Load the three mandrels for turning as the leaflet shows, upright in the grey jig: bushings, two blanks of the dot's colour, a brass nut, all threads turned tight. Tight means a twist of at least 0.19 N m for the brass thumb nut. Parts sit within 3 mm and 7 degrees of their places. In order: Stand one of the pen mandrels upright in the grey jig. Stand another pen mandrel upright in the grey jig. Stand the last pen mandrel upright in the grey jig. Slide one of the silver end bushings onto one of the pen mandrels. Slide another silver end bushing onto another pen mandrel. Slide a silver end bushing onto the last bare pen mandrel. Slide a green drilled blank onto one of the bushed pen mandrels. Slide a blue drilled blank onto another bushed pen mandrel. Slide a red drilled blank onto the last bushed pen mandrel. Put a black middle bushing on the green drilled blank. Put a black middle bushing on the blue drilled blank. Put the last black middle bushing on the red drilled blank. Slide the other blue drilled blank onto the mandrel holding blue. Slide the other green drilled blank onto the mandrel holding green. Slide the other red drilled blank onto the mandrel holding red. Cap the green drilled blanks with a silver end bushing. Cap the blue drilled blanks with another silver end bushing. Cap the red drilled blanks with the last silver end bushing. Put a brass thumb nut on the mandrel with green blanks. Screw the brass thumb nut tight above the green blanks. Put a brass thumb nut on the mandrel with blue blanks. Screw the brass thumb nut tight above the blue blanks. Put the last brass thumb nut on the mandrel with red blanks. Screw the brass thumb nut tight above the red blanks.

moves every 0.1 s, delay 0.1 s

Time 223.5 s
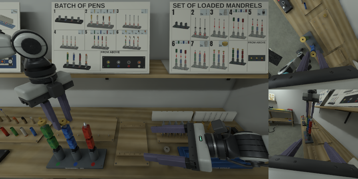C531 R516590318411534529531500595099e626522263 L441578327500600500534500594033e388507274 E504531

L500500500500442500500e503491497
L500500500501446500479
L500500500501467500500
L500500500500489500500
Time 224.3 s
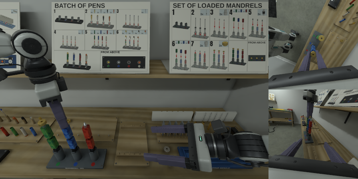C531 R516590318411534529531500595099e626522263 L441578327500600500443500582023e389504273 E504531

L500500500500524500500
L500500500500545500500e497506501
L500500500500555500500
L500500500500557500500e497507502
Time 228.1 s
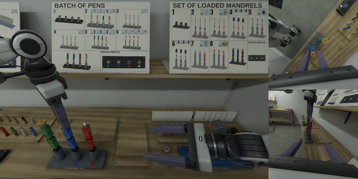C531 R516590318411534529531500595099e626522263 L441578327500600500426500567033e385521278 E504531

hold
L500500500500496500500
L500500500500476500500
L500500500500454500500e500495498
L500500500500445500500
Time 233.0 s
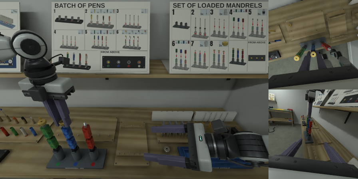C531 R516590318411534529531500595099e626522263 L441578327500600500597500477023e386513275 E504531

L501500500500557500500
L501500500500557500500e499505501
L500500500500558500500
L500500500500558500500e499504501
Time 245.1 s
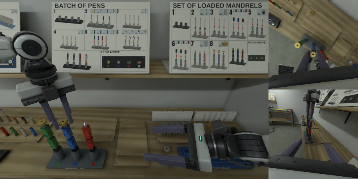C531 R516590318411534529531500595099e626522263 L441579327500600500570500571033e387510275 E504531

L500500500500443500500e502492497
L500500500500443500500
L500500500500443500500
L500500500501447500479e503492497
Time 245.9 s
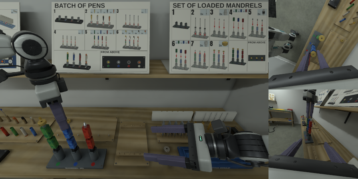C531 R516590318411534529531500595099e626522263 L441579327500600500443500582025e389504273 E504531

hold
L500500500500504500500
L500500500500524500500
L500500500500546500500e497506501
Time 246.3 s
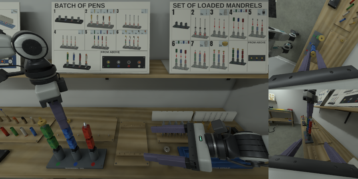C531 R516590318411534529531500595099e626522263 L441579327500600500444500583023e389504273 E504531

L500500500500555500500
L500500500500557500500
L500500500500557500500e497507502
L500500500500557500500
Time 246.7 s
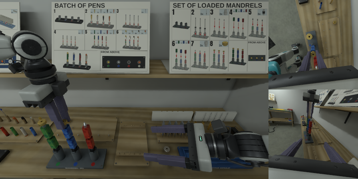C531 R516590318411534529531500595099e626522263 L441579327500600500507500600023e388508274 E504531

L500500500500557500500e498507502
L500500500500557500500
L500500500500557500500e499505501
L500500500500558500500
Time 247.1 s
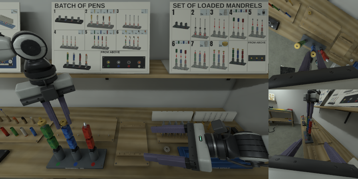C531 R516590318411534529531500595099e626522263 L441579327500600500586500550023e386511275 E504531

L500500500500558500500
L500500500500557500500e499504502
L500500500500557500500
L501500500500557500500
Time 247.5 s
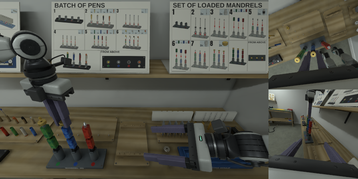C531 R516590318411534529531500595099e626522263 L441579327500600500594500467023e386514275 E504531

L500500500500557500500e500505502
L500500500500557500500
L500500500500557500500e499504501
L500500500500558500500
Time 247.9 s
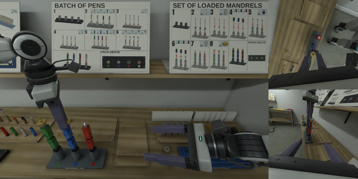C531 R516590318411534529531500595099e626522263 L441579327500600500536500407023e386516276 E504531

L500500500500558500500
L500500500500558500500e500503501
L500500500500558500500
L500500500500558500500
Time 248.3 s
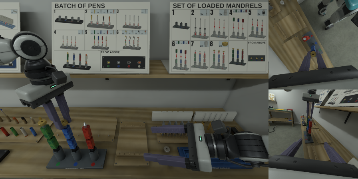C531 R516590318411534529531500595099e626523263 L441579327500600500462500407023e385518277 E504531

L500500500500558500500e499505501
L500500500500559500500
L501500499500559500500e499502500
L500500500500558500500
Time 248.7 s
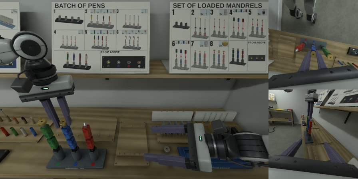C531 R516590318411534529531500595099e626522263 L441579327500600500402500479024e385520277 E504531

L500500500500559500500
L500500500500554500500e499504500
L500500500500535500500
hold
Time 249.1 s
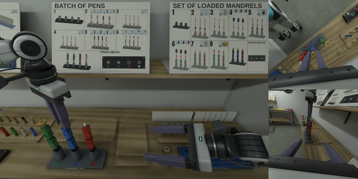C531 R516590318411534529531500595099e626522263 L441579327500600500419500558024e385522278 E504531

hold
hold
L500500500500501500511
hold
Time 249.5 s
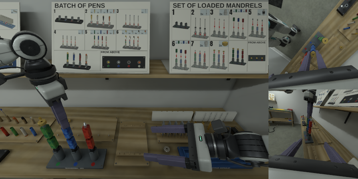C531 R516590318411534529531500595099e626522263 L441579327500600500426500567023e385522278 E504531

hold
hold
hold
hold
L500495500
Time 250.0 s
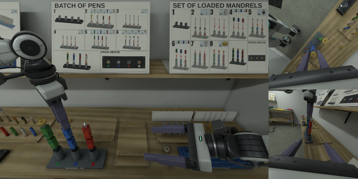C531 R516590318411534529531500595099e626522263 L441579327500600500426500568034e385522278 E504531

L501484500
L501482500500497499500
L500489500499493498500
L499496501498487497500
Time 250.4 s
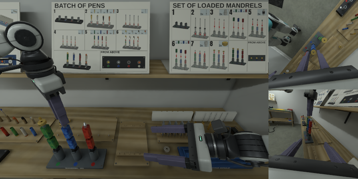C531 R516590318411534529531500595099e625522263 L441573327501600500424500565034e385520278 E504531

L499497501498480496500e496499495
L499497502498473494500
L498497504497467492500
L496499506496462491500
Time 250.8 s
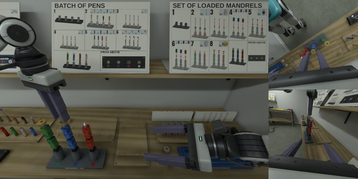C531 R516590318411534529531500595099e625522263 L441572328509600499407509536034e384520276 E504531

L496501507496458490500e489503486
L495502509497456489500
L494503511497454489500
L493507514496453489500
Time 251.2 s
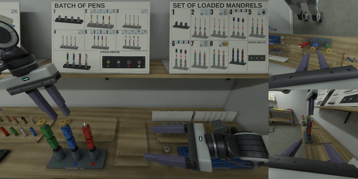C531 R516590318411534529531500595099e625522263 L439572331524597504407525473034e379522270 E504531

L492509516496453489500
L491510517496453489500e490507484
L489511518496454489500e491505484
L488513519496455489500
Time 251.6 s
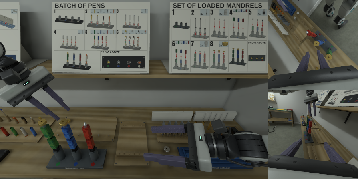C531 R516590318411534529531500595099e626522263 L435576337532593517445533423034e374527264 E504531

L488515520496457490500
L487516522496458490500
L486517524496459490500
L484519525497461491500
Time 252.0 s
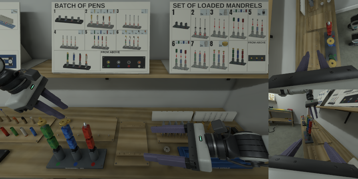C531 R516590318411534529531500595099e626522263 L430582346530590532509531405034e372530260 E504531

L483521526497463492500
L481522527497464492500e505498510
L480523529497465491500
L478524532497466492500
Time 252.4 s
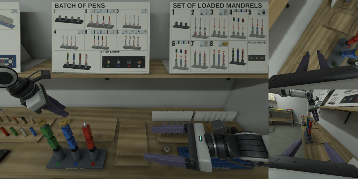C531 R516590318411534529531500595099e626522263 L421592359519588543568520429034e373531263 E504531

L476528534497467492500
L475528534498469493500
L476527531499473494500
L480524525499477495500
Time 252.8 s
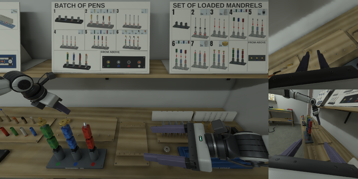C531 R516590318411534530531500595099e626522263 L411604374508589546595508469034e379532272 E504531

L484522519499480495500
L490518513500485496500e510503513
L494515507500489498500
L497510503500493499500
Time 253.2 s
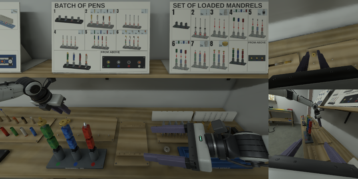C531 R516590318411534530531500595099e626522263 L405613381502589546600500495034e384535279 E504531

L499505500
hold
L500499500500500500500
hold
hold
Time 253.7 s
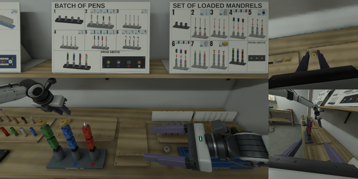C531 R516590318411534529531500595099e626522263 L404615382500589546600500499034e385536281 E504531

hold
L500511500
L500522500
L500526500
L500523500
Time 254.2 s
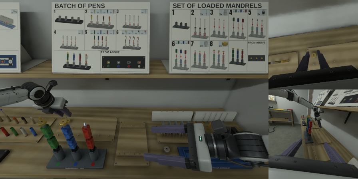C531 R516590318411534529531500595099e626522263 L405620382501589545600500499034e386538282 E504531

L500519500
L500515500500500500479
L500509500
hold
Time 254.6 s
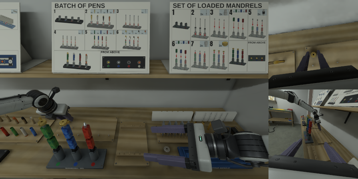C531 R516590318411534529531500595099e626522263 L405629382501589545600500499034e387541283 E504531

hold
hold
hold
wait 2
L500487498
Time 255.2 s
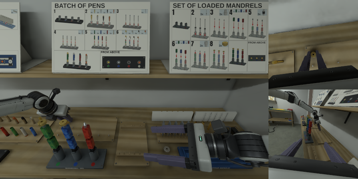C531 R516590318411534529531500595099e626522263 L405630382501589545600500499023e387542283 E504531

L502474495
L509465486e489480487
L516461475
L522459468499500500500
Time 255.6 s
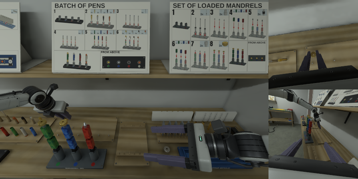C531 R516590318411534529531500595099e626522263 L406620379500589546600500499023e384537280 E504531

L526459466
L530461466
L533462466
L534463466
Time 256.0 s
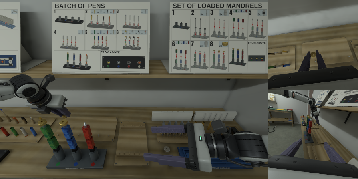C531 R516590318411534529531500595099e626523263 L417602364500589546600500499023e378531270 E504531

L536464466e501486497
L538467467e504484501
L540468468e507483505
L542469468e510480508
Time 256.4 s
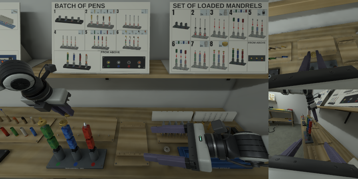C531 R516590318411534529531500595099e626522263 L433586350500589546600500499023e377525268 E504531

L542471467
L541476469
L538482471
L530489477
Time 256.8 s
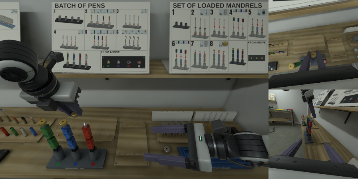C531 R516590318411534529531500595099e626522263 L450574336500589546600500499023e382516272 E504531

L520495483
L510499491
L503500497
hold
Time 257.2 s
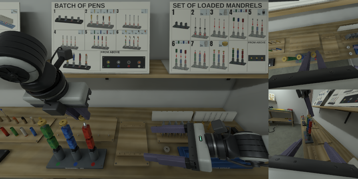C531 R516590318411534529531500595099e625522263 L459571328500589545600500499023e387512276 E504531

hold
hold
L500504500
L500508500
L500510500
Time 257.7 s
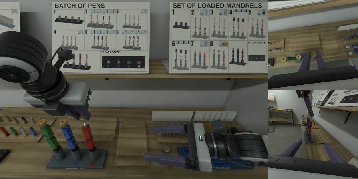C531 R516590318411534529531500595099e626522263 L459571328500589545600500499023e387512276 E504531

L500509500e500500500
L500506499
hold
hold
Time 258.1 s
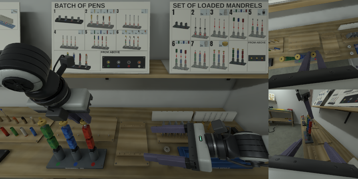C531 R516590318411534529531500595099e626522263 L459575328500589545600500499023e387513276 E504531

hold
L500501501
L500502501500500500511
L500502500
hold
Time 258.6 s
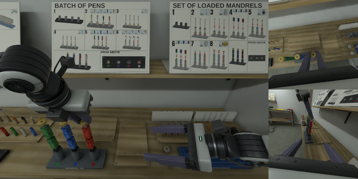C531 R516590318411534529531500595099e626522263 L459576328500589545600500499023e387513276 E504531

hold
hold
hold
hold
L500501500495500500500
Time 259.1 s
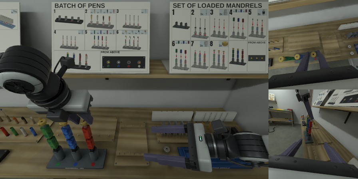C531 R516590318411534529531500595099e626522263 L459576328500589545600500499034e387513276 E504531

L500502499489500500500
L500504499483500500500
L500504498479500501500
L500503497479500500500
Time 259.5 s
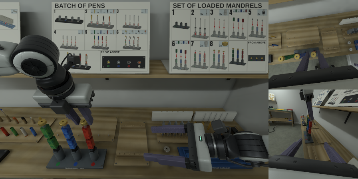C531 R516590318411534529531500595099e626522263 L459577328500596527600500499034e389513279 E504531

L501502498482500500500
L500502498487500500500
L500501498491500500477
L500500499495500500500
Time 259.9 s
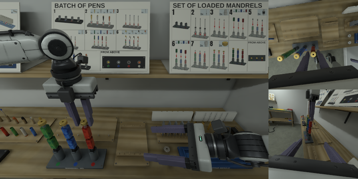C531 R516590318411534530531500595099e626522263 L459578327500600504600500499034e395514285 E504531

hold
L500500500
hold
hold
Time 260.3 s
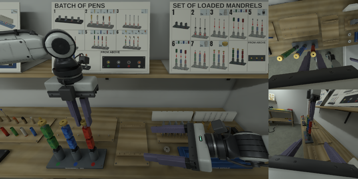C531 R516590318411534529531500595099e626522263 L459578327500600500600500499024e396514286 E504531

L500500500500504500500
L500501500500523500500e500500500
L500501500500542500500
L500501500500551500500
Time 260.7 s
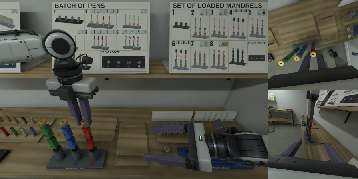C531 R516590318411534529531500595099e626522263 L459578327500600500599500484023e396514286 E504531

L500501500500554500500e499506502
L500501500500554500500
L500501500500554500500
L500501500500554500500e499505501
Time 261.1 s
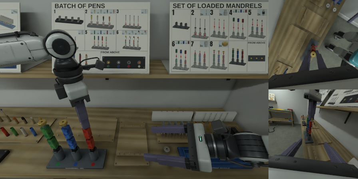C531 R516590318411534529531500595099e626523263 L460578327500600500558500419023e396517287 E504531

L500501500500554500500
L500501500500554500500
L500501500500554500500e499505501
L500501500500554500500
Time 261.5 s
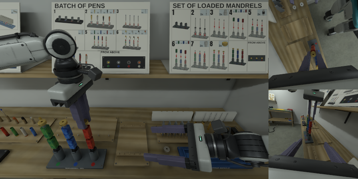C531 R516590318411534529531500595099e626522263 L459578327500600500471500404023e396519288 E504531

L500501500500554500500
L500501500500553500500e498505500
L500501500500553499500
L500501500500554500500
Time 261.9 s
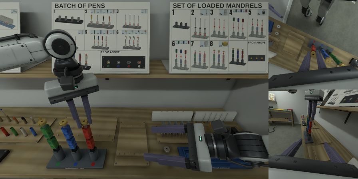C531 R516590318411534529531500595099e626522263 L459578327500600500411500455023e396521288 E504531

L500501500500554500500e500504501
L500501500500554500500
L500501500500554500500
L500501500500554500500e500504501
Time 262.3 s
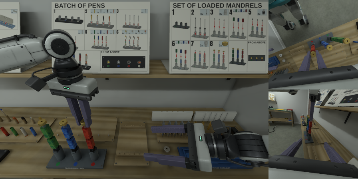C531 R516590318411534529531500595099e626522263 L459578327500600500403500525023e396523289 E504531

L500501500499550500500
L500501500500531500500
L500501500500511500500
hold
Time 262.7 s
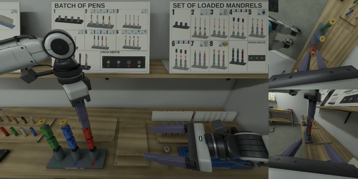C531 R516590318411534529531500595099e626522263 L459578327500600500440500580023e396525289 E504531

hold
L500501500500500500510
hold
hold
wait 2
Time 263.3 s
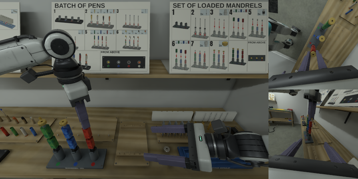C531 R516590318411534529531500595099e626522263 L459578327500600500441500581033e396525289 E504531

hold
L500500500500496500500
L500500500500476500500
L500499500500454500500e500492498
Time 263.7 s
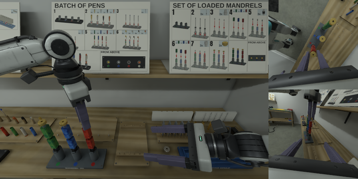C531 R516590318411534529531500595099e626522263 L460578327500600500439500579033e396525289 E504531

L500499500500445500500
L500499500500443500500
L500500500500443500500
L500500500500443500500e500493498
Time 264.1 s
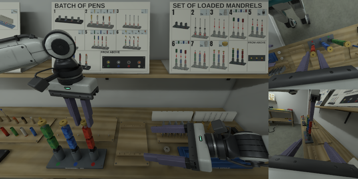C531 R516590318411534529531500595099e626522263 L459578327500600500400500504033e396523289 E504531

L500500500500443500500
L500499500500443500500
L500500500500443500500e500494498
L500500500500443500500
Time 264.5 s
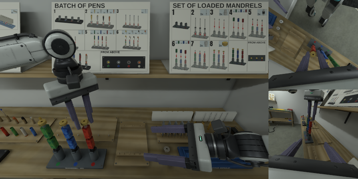C531 R516590318411534529531500595099e626522263 L459578327500600500424500435033e396521288 E504531

L500500500500443500500
L500500500500443500500e500493498
L500500500500443500500
L500500500500443500500
